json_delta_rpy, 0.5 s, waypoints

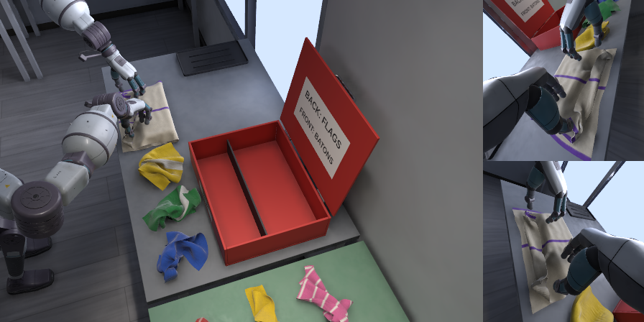R 713 -45 67, 1 1 -100, 70 71 1, 60, tips 21 18 153, 30 98 155, 6 98 155. L 715 169 64, 0 0 -100, -70 71 0, 60, tips 21 -18 153, 30 -98 155, 6 -99 154. Base. Camera 737 -1238 1254, 20 59 -78, 95 -32 0

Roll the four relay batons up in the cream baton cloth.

{"right": {"position": {"x": -9.2, "y": 6.4, "z": -13.7}, "rotation": {"roll": 0.0, "pitch": 0.0, "yaw": 0.1}, "grip": 0.51, "thumb": {"thumb_x": 0.1, "thumb_y": -0.3, "thumb_z": 0.0}, "index": {"index_x": 0.0, "index_y": 0.2, "index_z": 0.0}, "middle": {"middle_x": 0.0, "middle_y": 0.1, "middle_z": 0.0}}, "left": {"position": {"x": -10.0, "y": -5.7, "z": -11.8}, "rotation": {"roll": 0.0, "pitch": -0.1, "yaw": 0.0}, "grip": 0.51, "thumb": {"thumb_x": 0.1, "thumb_y": 0.3, "thumb_z": 0.0}, "index": {"index_x": 0.0, "index_y": -0.2, "index_z": 0.0}}, "base": {"forward": 0.1, "left": 0.0, "turn_left": 0.0}}
